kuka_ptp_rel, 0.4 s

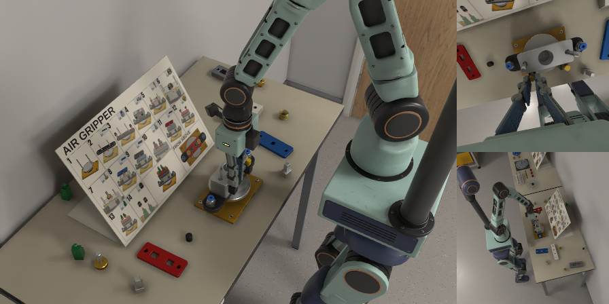R joints -32 19 -9 137 7 24 17, 323 130 134, 0 0 -100, 0 -100 0, 12. Torso joints 435. Base. Camera -53 844 1054, 34 -61 -72, -87 -50 1

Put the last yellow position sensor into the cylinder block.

PTP_REL {A1 0.50, A2 1.43, A3 0.49, A4 0.06, A5 0.54, A6 -1.47, A7 -0.53}
GRIP(6.7)
